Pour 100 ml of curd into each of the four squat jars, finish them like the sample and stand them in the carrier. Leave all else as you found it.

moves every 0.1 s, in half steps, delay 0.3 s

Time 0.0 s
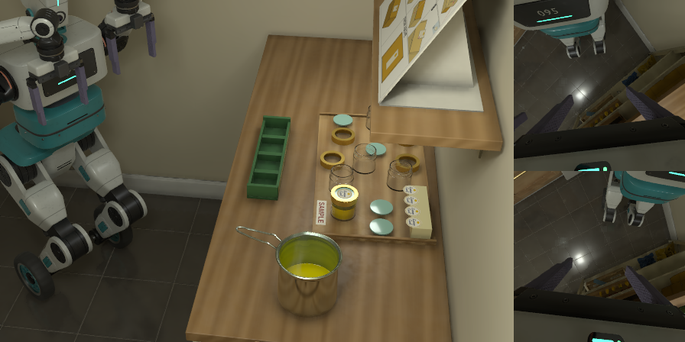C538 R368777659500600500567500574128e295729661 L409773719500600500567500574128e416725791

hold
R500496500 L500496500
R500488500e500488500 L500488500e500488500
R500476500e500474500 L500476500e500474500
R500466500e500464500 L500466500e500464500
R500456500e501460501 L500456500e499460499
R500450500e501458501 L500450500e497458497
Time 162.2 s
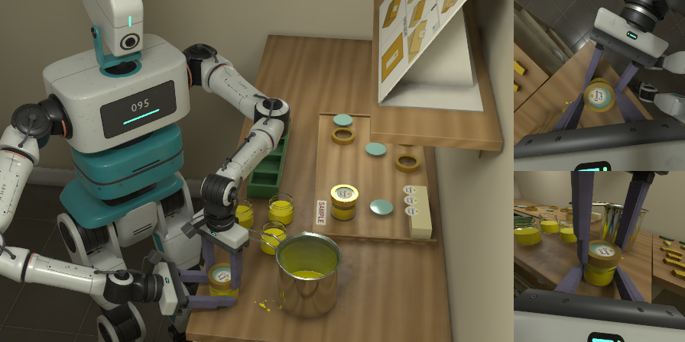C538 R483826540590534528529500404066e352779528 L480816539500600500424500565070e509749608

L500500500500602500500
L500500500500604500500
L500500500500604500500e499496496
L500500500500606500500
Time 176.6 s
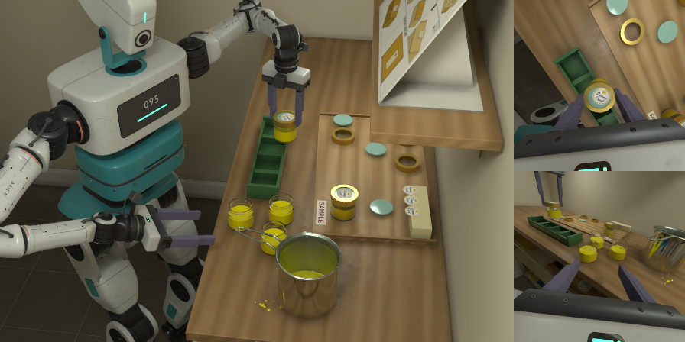C538 R468814583586534539541499409092e354761517 L520799681501600500588499453070e494749749

B500500508
B500500508
B500500508
B500500508
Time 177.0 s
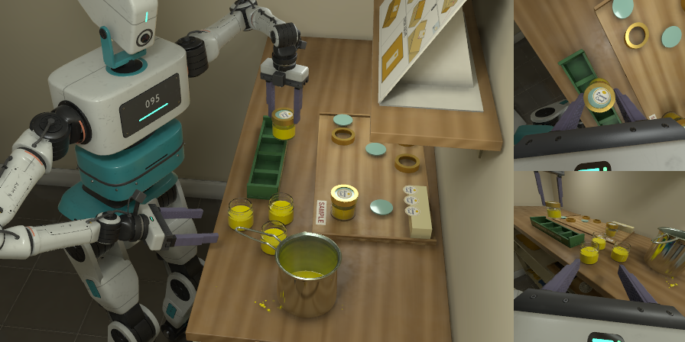C538 R470814584585534540543499410092e358761515 L519799684501600500589499455070e491749752

B500500508
B500500507
B500500506
B500500506
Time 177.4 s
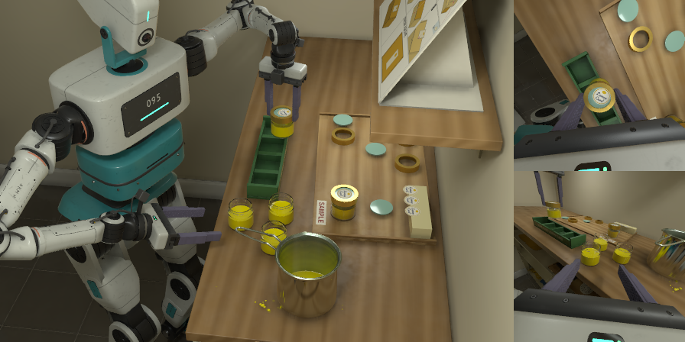C538 R471814586584534543546499411092e361761514 L518799687501600500591499458070e488749754

B500500506
B500500505
B500500504
B500500503
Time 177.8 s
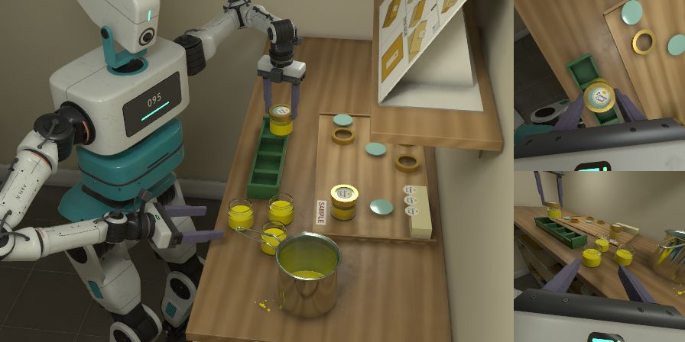C538 R472814587583534544547499412092e363761513 L518799689501600500591499459070e486749755

B500500503
hold
hold
hold
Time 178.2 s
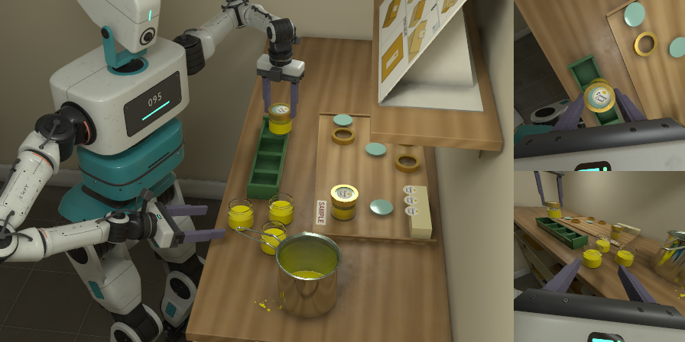C538 R473814588582534545548499412092e365761513 L517799690501600500592499460070e485749756

B500500501
B500500502
B500500502
B500500503
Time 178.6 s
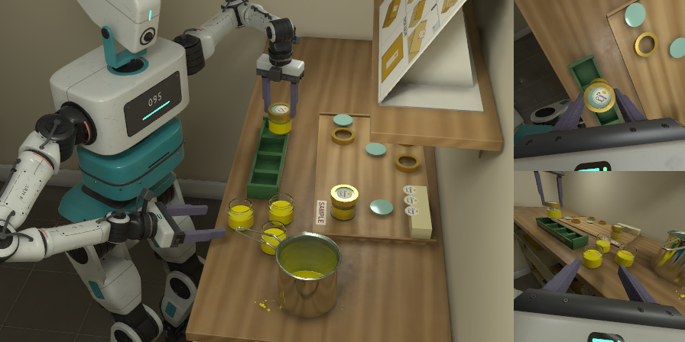C538 R473814588582534545548499412092e365761513 L517799690501600500592499460070e485749756

B500500504
B500500505
B500500506
B500500506
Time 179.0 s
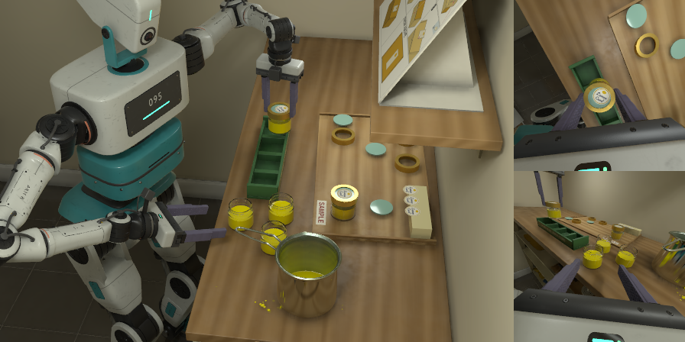C538 R474814589582534546549499413092e366761512 L517799691501600500592499461070e484749757

B500500506
B500500507
B500500508
B500500508
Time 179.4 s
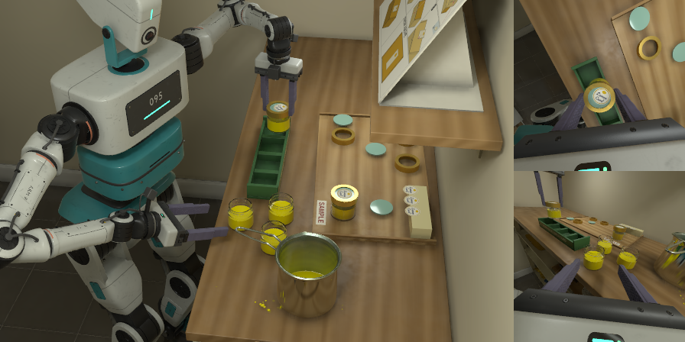C538 R475814590581534548551499414092e369761512 L516799693501600500593499463070e482749758

B500500508
B500500509
B500500509
B500500508
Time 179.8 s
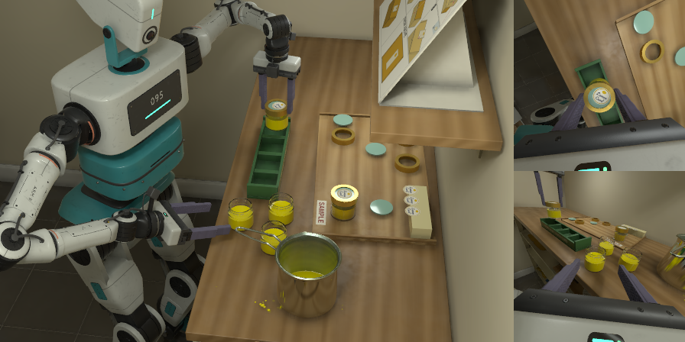C538 R476814592580534550553499415092e372761511 L514799696501600500594499465070e479749760

B500500508
B500500508
B500500508
B500500507
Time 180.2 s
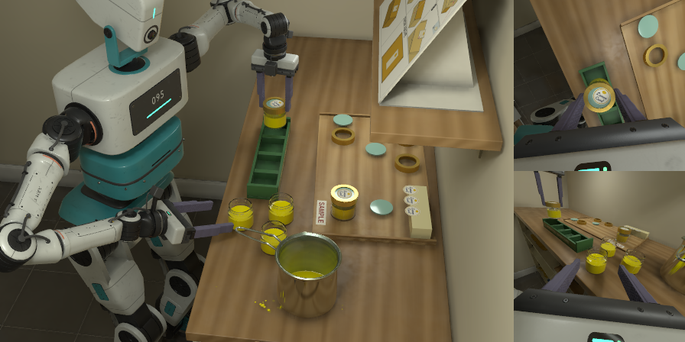C538 R477814594578534552555499417092e376761510 L513799699501600500595499468070e476749762

B500500507
B500500506
B500500505
B500500504
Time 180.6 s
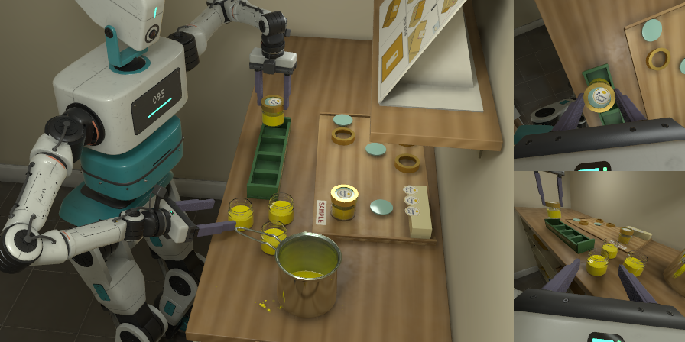C538 R479814595577534554557499418092e379761509 L512799701501600500595499470070e473749763

B500500504
B500500503
B500500502
hold
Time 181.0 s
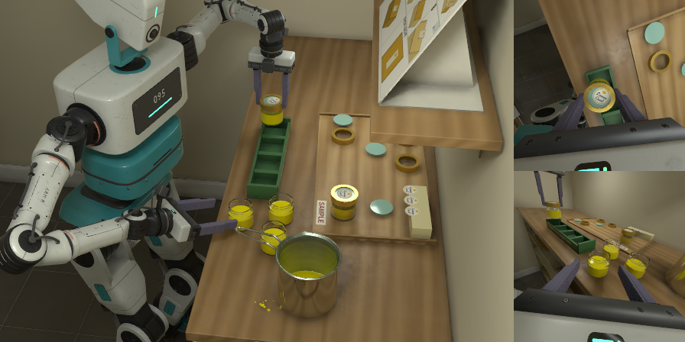C538 R479814596576534555558499419092e381761509 L511799703501600500596499471070e471749764

hold
hold
hold
hold
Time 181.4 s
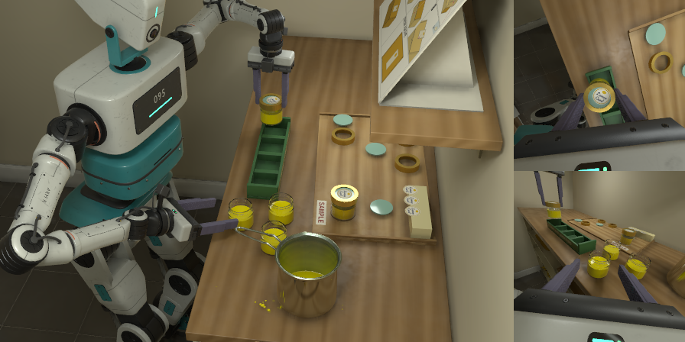C538 R479814596576534555558499419092e381761509 L511799703501600500596499472070e471749765

hold
L507508504
L516520510
L514526511
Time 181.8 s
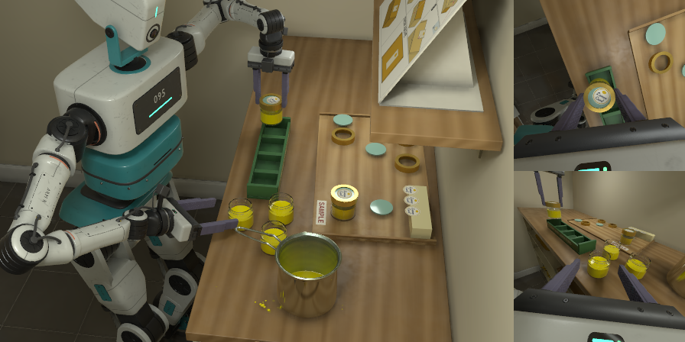C538 R479814596576534555558499419092e381761509 L511799703501600500596499472070e471749765

L510526507
L506524503
L501524501
L500526500
